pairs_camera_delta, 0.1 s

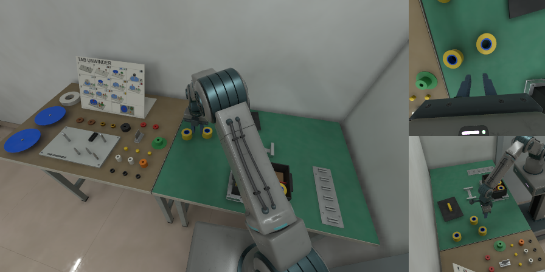R -33 -25 897, 0 65 76, 97 17 -15, 27. Base. Camera 1570, 0 -65 -76

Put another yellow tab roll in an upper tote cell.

position x=-27 y=-13 z=+27 rotation rx=+0.4 ry=-0.2 rz=+0.1
